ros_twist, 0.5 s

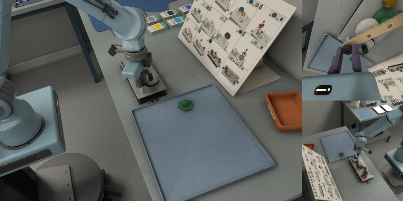R 517 -105 86, 0 -1 -100, 62 78 0, 23. Base. Camera 396 -674 589, 16 67 -73, 92 -36 -12

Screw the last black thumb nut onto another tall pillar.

twist: {linear: {x: 0.006, y: -0.023, z: 0.000}, angular: {x: 0.02, y: -0.01, z: -2.23}}
gripper: {position: 0.014}
cmd_vel: {linear: {x: 0.000, y: 0.000}, angular: {z: 0.000}}
